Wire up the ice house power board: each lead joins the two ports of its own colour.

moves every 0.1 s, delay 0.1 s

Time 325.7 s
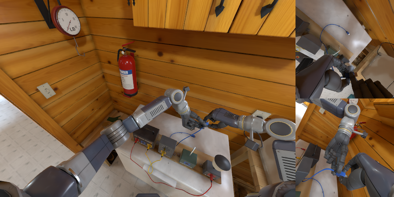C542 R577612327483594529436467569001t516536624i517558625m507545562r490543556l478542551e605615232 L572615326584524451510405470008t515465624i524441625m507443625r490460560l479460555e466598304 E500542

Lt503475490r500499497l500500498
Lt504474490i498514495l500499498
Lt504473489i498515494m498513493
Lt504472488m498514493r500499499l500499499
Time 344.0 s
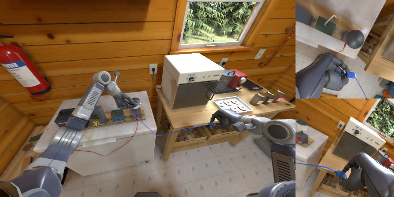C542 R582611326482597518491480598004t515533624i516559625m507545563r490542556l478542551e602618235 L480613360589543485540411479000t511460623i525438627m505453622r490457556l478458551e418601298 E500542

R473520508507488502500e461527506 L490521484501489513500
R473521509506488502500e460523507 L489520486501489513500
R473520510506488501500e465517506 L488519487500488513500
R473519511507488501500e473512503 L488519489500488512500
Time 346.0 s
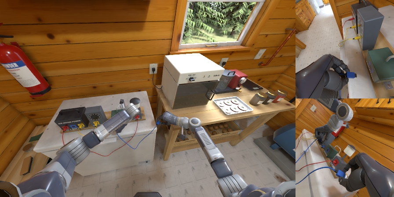C542 R519656361446579530429438533004t517533624i516559625m507545563r490543556l478542551e582628263 L450661354498593536587484546000t511460623i525438627m505453622r490457556l478458551e424612291 E500542

R479513512505492501500 L489515512501492508500t507475489i496520493m500505497
R484509508504495501500 L491510512501494506500t507472487i495522492m500506496
R491505503502497500500 L495505507501497503500i495521492
R497501500501499500500 L498501501500499501500t506478491i495518494m500504499
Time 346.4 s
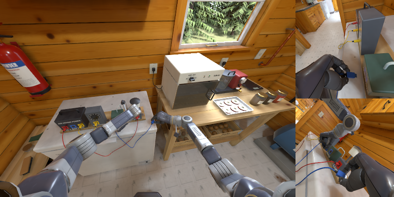C542 R511662366441576529427435521004t516533624i516559625m507545563r490543556l478542551e577625275 L445667360483592536583493555000t511460623i525438627m505453621r490457556l478458551e431610296 E500542

hold
Lm500504498
Lt506477491i496519493m500504498
hold
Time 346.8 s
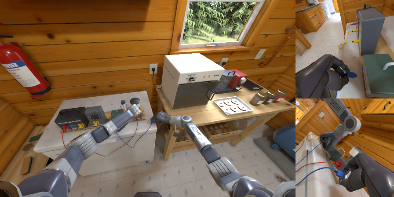C542 R510662366441576529427435521004t516533624i516559625m507545563r490543556l478542551e577624276 L445667360483592536583494556000t511460624i525438627m505453622r490457556l478458551e432610297 E500542

R501500498
R502500498 L501500500
hold
hold
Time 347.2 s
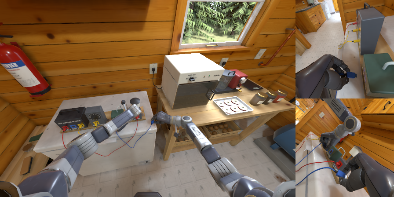C542 R511662366441576529427435521004t516533624i516559625m507545563r490543556l478542551e577624276 L446668360483592536583494556000t511460624i526438627m505453622r490457556l478458551e432610297 E500542

hold
L499500498507501501500
L499501497514502501500t506475489i495520493m500506497
L499502496517502501500e496524474
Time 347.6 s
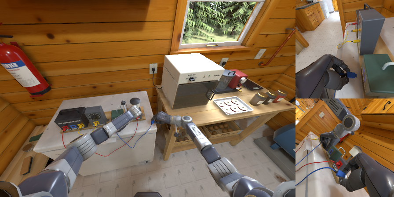C542 R511662366441576529427435521004t516533624i516559625m507545563r490543556l478542551e577624276 L445668360483589543584490554000t512461624i526438627m505452622r490457556l478458551e431611295 E500542

Rt500518494i503481493 L499502497518502501500t506474489i494520493e505532466
L499502497517502501500t506472487i493521492m499508496e510532463
L500501498517501501500t507469485i493522491m499509495e515528463
L500501498518501501500t508468483i493524490m500510494e520526461
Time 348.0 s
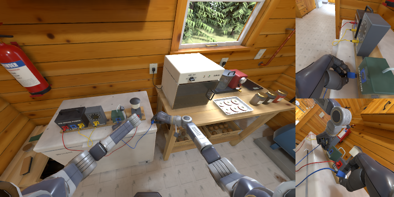C542 R511662366441576529427435521004t515533624i516559625m507545563r490543556l478542551e577624276 L445668361484575564585478548000t511460624i527439627m504453622r490457556l478458551e432623282 E500542

L499502498516502501500e522522461
L498501498510501501500t508468484m500509495
hold
hold
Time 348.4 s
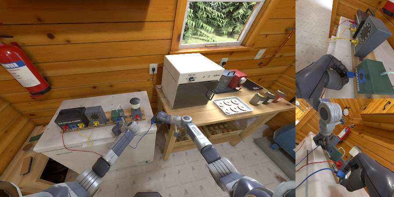C542 R511662366441576529427435521004t515533624i516559625m507545563r490543556l478542551e577624276 L445668361484562577586470541000t513460624i519435628m505454622r490457556l478458551e439632267 E500542

L499500499
hold
hold
hold
hold
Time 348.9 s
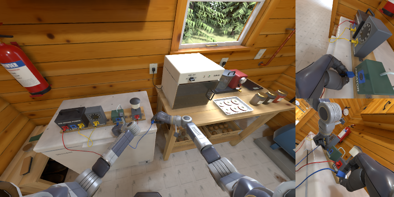C542 R511662366441576529427435521004t515533624i516559625m507545563r490543556l478542551e577624276 L445669361484561577586471541001t513460624i519435628m506454622r490457556l478458551e439632267 E500542

L500500500503504506500e508504491
L500501500507507512500e514507482
L500502499508508514500e516507479
L500500500508508513500e519507479
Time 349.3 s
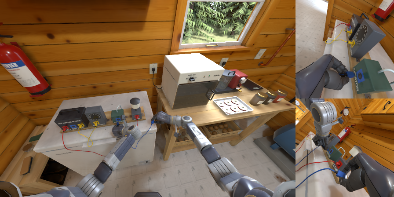C542 R511662366441576529427435521004t515533624i516559625m507545563r490543556l478542551e577624276 L445669361483555582592478534001t513460624i519435628m506454622r490457556l478458551e442634263 E500542

L501499501506506510500e522505481
L501500500505504507500e523503485
L499501499503503506500e520501487
L498501498502502504500e516500490
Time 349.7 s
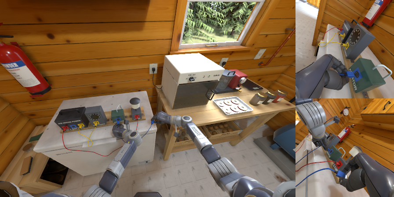C542 R511662366441576529427435521004t515533624i516559625m507545563r490543556l478542551e577624276 L445669362483545588596489524001t513460624i519435628m506454622r490457556l478458551e451636254 E500542

L498500498502501503500e514500493
hold
Rt502518494 L499500498500500500500
hold
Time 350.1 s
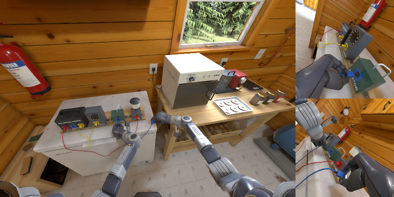C542 R511662366441576529427435521004t515533624i516559625m507545563r490543556l478542551e577624276 L445669362483543589597493522001t513460624i519435628m506454622r490457556l478458551e456636251 E500542

L499500499
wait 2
L500499501500501502500
L499499503500501503500
L499499504500501502500
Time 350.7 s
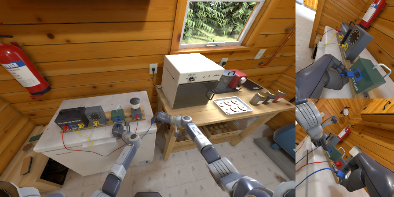C542 R511662366441576529427435521004t515533624i516559625m507545563r490543556l478542551e577624276 L445669362483543589597494522001t513460624i519435628m506454622r490457556l478458551e456636251 E500542

L499499504
L499499504
L498499503
L498499503
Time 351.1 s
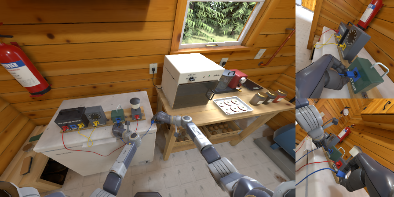C542 R511662366441576529427435521004t515533624i516559625m507545563r490543556l478542551e577624276 L445669365483543589598496521001t513460624i519435628m506454622r490457556l478458551e457636252 E500542

L499499503
hold
hold
hold
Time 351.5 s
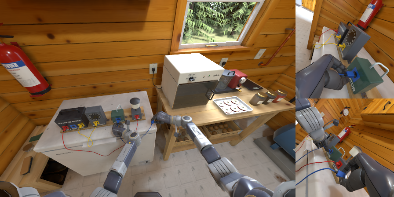C542 R511662367441576529427435521004t515533624i516559625m507545563r490543556l478542551e577624277 L444669366483543589598496521001t514461624i519435628m506455622r490457556l478458551e457635254 E500542

L500499503
L500499504
L499499505e507498504
L499499507
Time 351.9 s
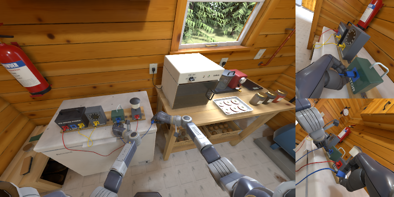C542 R511662367441576529427435521004t515533624i516559625m507545563r490543556l478542551e577624277 L444669366483543588598496521000t514461624i519435628m506455621r490457556l478458551e458635254 E500542

R499500500 L500499509
L499498509
L499498510501501500500e508497506
L498498512e509497506
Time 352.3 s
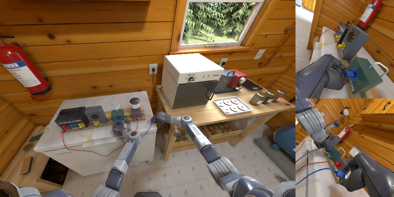C542 R511662367441576529427435521004t515533624i516559625m507545563r490543556l478542551e576624278 L444669368482543588598496521000t514461624i519435628m506455621r490457556l478458551e459635256 E500542

hold
hold
Rt503517494 L499498505
L499499503
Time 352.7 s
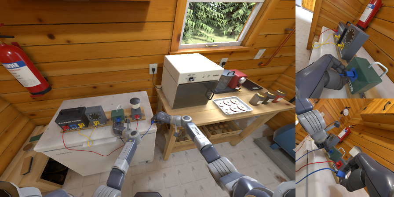C542 R511662367441576529427435521004t515533624i516559625m507545563r490543556l478542551e576624278 L444669368483543588598496521000t514461624i519435628m506455621r490457556l478458551e461635256 E500542

L499499502
L499499501
L500499501500500500500
hold
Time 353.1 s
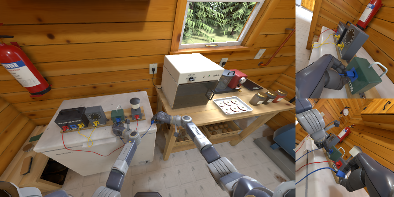C542 R511662367441576529427435521004t516533624i516559625m507545563r490543556l478542551e576624277 L444669367483543589598496521000t514461624i519435628m506455621r490457556l478458551e461635255 E500542

hold
L499498506500501498500
L499498509
L499497511
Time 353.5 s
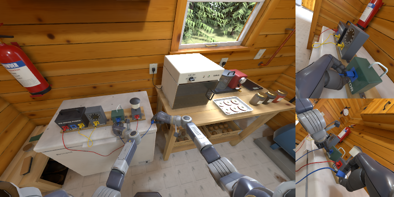C542 R511662367441576529427435521004t516533624i516559625m507545563r490543556l478542551e576624277 L444669368483544588598495521000t514461624i519435628m506456621r490457556l478458551e461635255 E500542

L500497512501501499500
L499497512
L499497512501501499500
hold
L500497511
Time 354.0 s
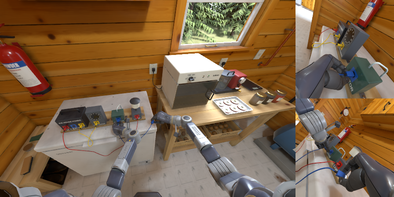C542 R511662367441575529427435521004t516533624i516559625m507545563r490543556l478542551e576624278 L443669369483544588598495521000t514461624i519436627m506456621r490457556l478458551e461635257 E500542

L500498509
L500498507
Rt501517494 L500498505
L500498503500500499500
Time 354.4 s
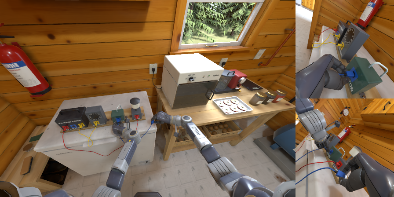C542 R511662367441576529427435521004t516533624i516559625m507545563r490543556l478542551e576624278 L444669368484544588598495521000t514461624i519435628m506456621r490457556l478458551e461635256 E500542

hold
L500498504501500500500
hold
hold
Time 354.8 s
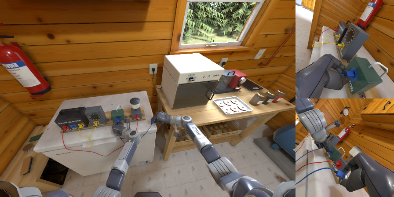C542 R511662367441576529427435521004t516533624i516559625m507545563r490543556l478542551e576624277 L444669368483544588598495521000t514461624i519435628m506455621r490457556l478458551e461635255 E500542

Lm499506496
Lt504477490i502521493m500500499r500501502l500501501
Lt502497497i504509496m501487502r500501503l501501503
Lt501512500i502499498m502479504r500502508l501502507
Lt501514501i501498498m501478505r500502507l500501504
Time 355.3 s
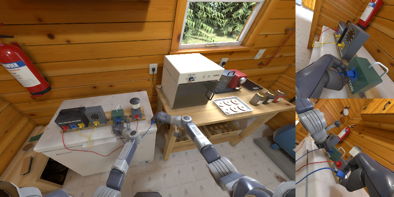C542 R511662367441576529427435521004t516533624i516559625m507545563r490543556l478542551e577624277 L444669368483544588598495521005t514462623i523435627m506449621r490458558l478460553e461635255 E500542

Lt501514501i501498498m500482503
Lt500506501m499488502r500500503l500500502
L500499498t500501500i501500499m499497500r500500502
R499499498 L500499497m500503500
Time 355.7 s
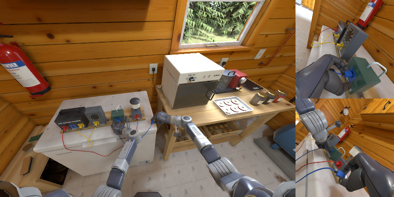C542 R511662366441576529427435521004t516533624i516559625m507545563r490543556l478542551e577624276 L444669368483544588598494521031t515475625i524432625m506427626r490460565l478461558e461635255 E500542

R494499495500499499500 L500497493i500501500m500505499l501500501
R489499492500498499500 L501495488
R486498490501497499500t500517495i503480492 L502494485m500502500l500500501
R484498488501497498500e501500499 L502494484500501499500i500501501
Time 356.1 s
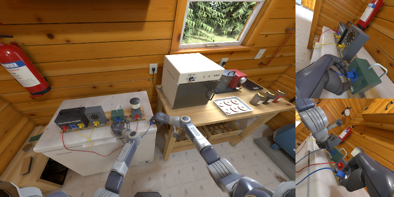C542 R508662364442576528426436519004t516533624i516559625m507545563r490543556l478542551e576625275 L444667365484544588598494521027t515474624i524432625m506432625r490460566l479461559e460635253 E500542

R481498486501497498500 L501494481499501497500
R479498485501496498500 L500494475498502495500
R470497479501493497500t502519494 L498493467496503493500
R461497473501492496500 L496492462495505490500
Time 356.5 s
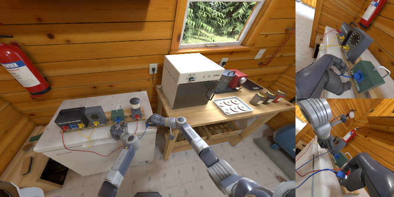C542 R499661358443578526423438514005t515532624i516558625m507545563r490543556l478542551e576626274 L445665355488547588598489519027t515474624i524433626m506432626r490460566l478461559e454637245 E500542

R456497470502491496500e495501502 L494491462494506487500
R456497469502491495500e495499506 L493491464493507485500
R458497471502491495500e493498508 L493492467493508485500
R460497472502492496500e491497510 L492493470493508485500
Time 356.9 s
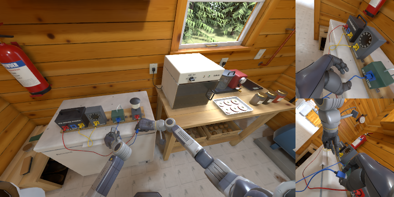C542 R480661345445581520417444501005t515532624i516559625m507545563r490543556l478542551e574626275 L444661339507556583595471511027t515474624i524433626m506432626r490460566l478461559e440636231 E500542

R462498473502492496500 L492494473493507484500
R465498475502492496500 L492494475493507484500e482489477
R467497477501493497500 L492495477493507485500
R469497478501494497500 L493496478493508485500
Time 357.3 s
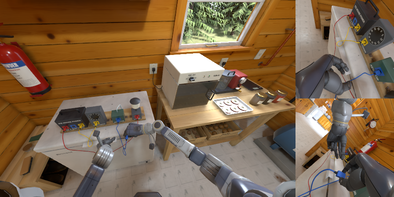C542 R464660334448584515414449490005t515532624i516559625m507545563r490543556l478542551e570625280 L441659328530560575587450505027t515474624i524433626m506432626r490460566l478461559e429631219 E500542

R472498480501494497500 L493496480493508484500
R475498482501495498500 L494497482493507484500
R479498484501496499500 L496498484493507485500
R484498488501497499500e492495509 L497498485493507485500e498499498
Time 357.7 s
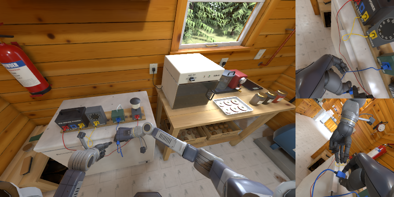C542 R452660326451586512414453482005t515532624i516559625m507545563r490543556l478542551e564623285 L439658319551557564573432503027t515474624i524433626m506432626r490460566l478461559e427627211 E500542

R492498493 L499499487493508485500e499501503
L502501489493508485500e503504507
R501499499 L507503494493507485500e506507512
L511504497494506487500
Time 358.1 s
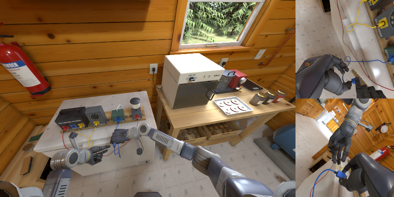C542 R448659323451587512413454480005t515532624i516559625m507545563r490543556l478542551e562621287 L439658314570550551556417503027t515474624i524433626m506432626r490460566l478461559e427627211 E500542

L509503499497504493500
L504501499499501498500
hold
L501499499500500500500
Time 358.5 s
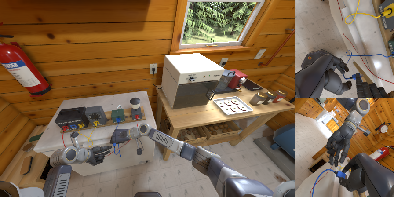C542 R448659323451586512414454480005t515532624i516559625m507545563r490543556l478542551e562621287 L442659313577545546548412505027t515474624i524433626m506432626r490460566l478461559e429630215 E500542

Rt503519494i503482493
hold
hold
hold
